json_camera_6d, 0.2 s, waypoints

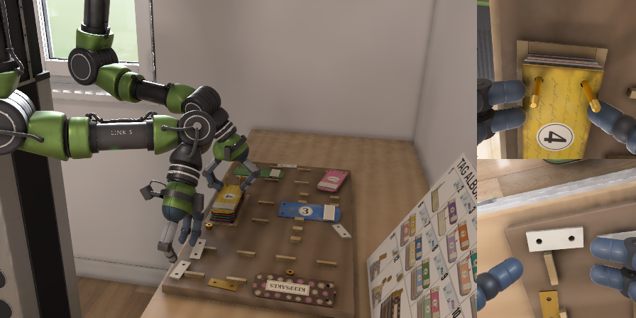R -114 183 938, -4 93 38, 32 -35 88, 50, tips 0 -34 131, 12 33 132, -12 33 133. L -18 80 1231, 1 93 37, 98 7 -19, 45, tips 0 32 129, 12 -30 131, -12 -30 131. Base. Camera 583, 1 -93 -37
{"right": {"position": [-0.114, 0.183, 0.938], "rotation": [-0.948, -0.155, 0.278, 0.315, -0.347, 0.883], "gripper": 0.050, "thumb": [0.000, -0.034, 0.131], "index": [0.012, 0.033, 0.132], "middle": [-0.012, 0.033, 0.133]}, "left": {"position": [-0.018, 0.080, 1.231], "rotation": [0.200, -0.362, 0.911, 0.980, 0.066, -0.189], "gripper": 0.045, "thumb": [0.000, 0.032, 0.129], "index": [0.012, -0.030, 0.131], "middle": [-0.012, -0.030, 0.131]}, "base": [0.000, 0.000, 0.000]}

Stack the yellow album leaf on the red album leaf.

{"right": {"position": [-0.116, 0.197, 0.945], "rotation": [-0.952, -0.124, 0.281, 0.307, -0.353, 0.884], "gripper": 0.050, "thumb": [0.000, -0.034, 0.131], "index": [0.012, 0.033, 0.132], "middle": [-0.012, 0.033, 0.133]}, "left": {"position": [-0.019, 0.081, 1.230], "rotation": [0.200, -0.363, 0.910, 0.980, 0.066, -0.190], "gripper": 0.049, "thumb": [0.000, 0.034, 0.131], "index": [0.012, -0.033, 0.132], "middle": [-0.012, -0.033, 0.132]}, "base": [0.000, 0.000, 0.000]}
